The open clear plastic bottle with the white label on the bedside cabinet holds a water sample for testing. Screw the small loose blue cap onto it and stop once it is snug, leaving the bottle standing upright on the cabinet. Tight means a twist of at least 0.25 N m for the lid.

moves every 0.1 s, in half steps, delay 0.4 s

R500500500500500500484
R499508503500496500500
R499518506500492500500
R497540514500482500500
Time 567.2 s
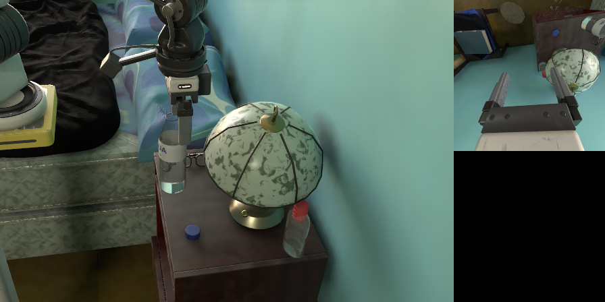C538 R489615412500600500478500598068

R495564525500470500500
R493586533500462500500
R495600539500454500500
R494608542500450500500
R494610542500450500500
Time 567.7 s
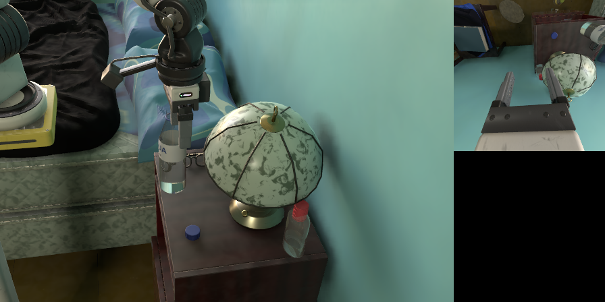C538 R489621414500600500469500595052

R497610543500452500500
R498610544500454500500
R502608547500454500500
R505608547502454499500
R507608546502456499500
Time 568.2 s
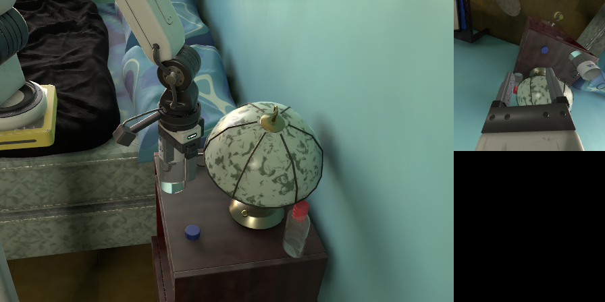C538 R487649425500600500432500573052

R508608548500458500500
R511604548500462500500
R513600544500466500500
R513588537500472500500
R512572528500480500500
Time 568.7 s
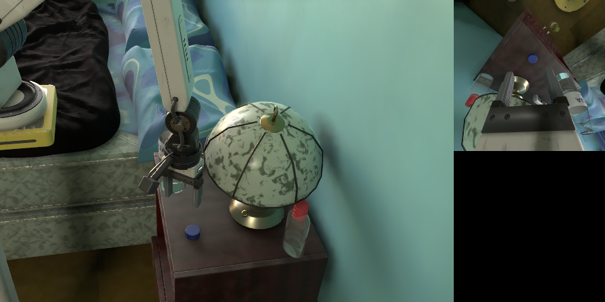C538 R488678437500600500408500539052

R508552519501488497500
R504534509
R502518503500498500500
hold
hold
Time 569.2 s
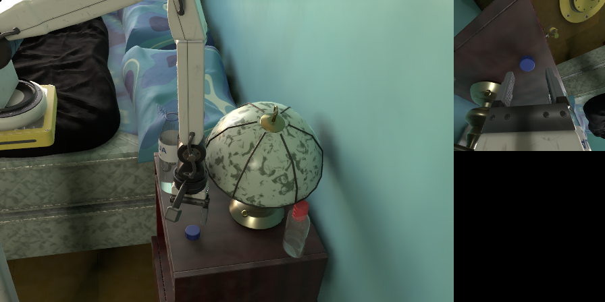C538 R492701447499600500401499514052

R500502500
R502506503
R503514505
R506522506
R505530504
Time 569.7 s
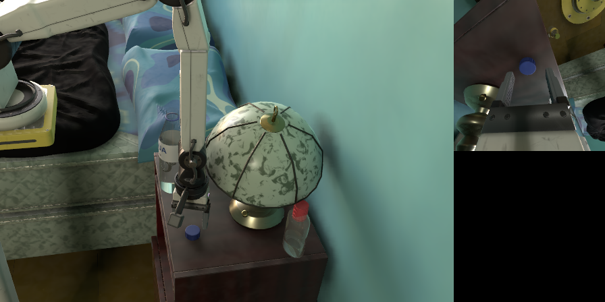C538 R492705448500600500401500513052

R502528503
R501524502
R500516500
R500510500
hold
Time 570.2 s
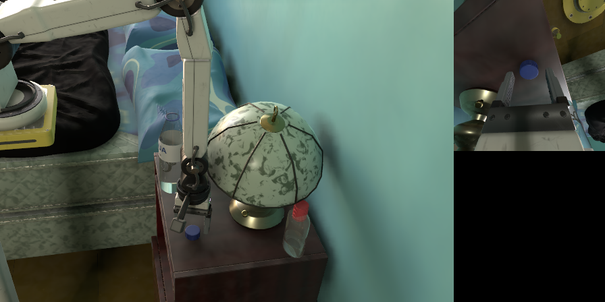C538 R493710449500600500401500513052

hold
R500500500500500500460
R500500500500500500460
R500500500500500500463
hold
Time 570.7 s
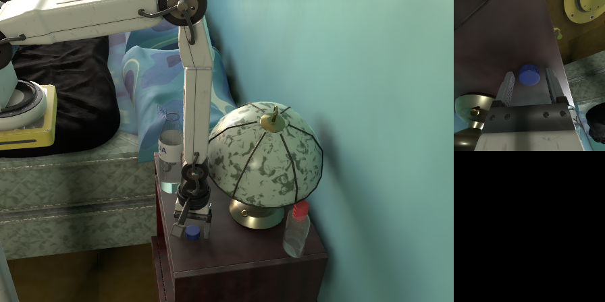C538 R493713449500600500401500513052

hold
hold
R497488499
R496470501500498500500
R491444504500490500500
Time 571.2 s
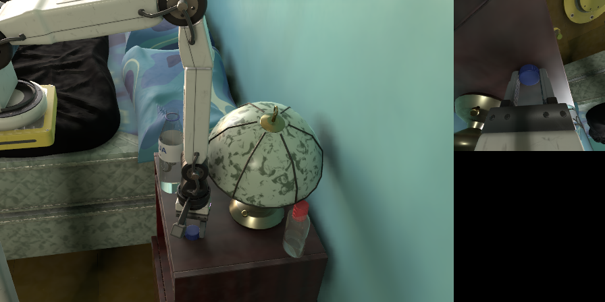C538 R493713449500600500401500513032

R485422510500482500500
R481402518500472500500
R479390526500464500500
R478388536500456500500
R481392544501452502500
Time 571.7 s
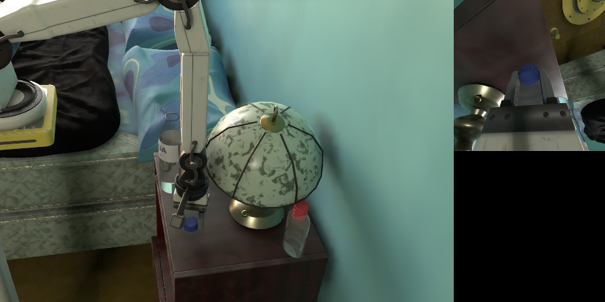C538 R492705449500600500400500508032

R482396553501446502500
R482402560500440500500
R483412569500436500500
R483422576501434502500
R484436580501434502500
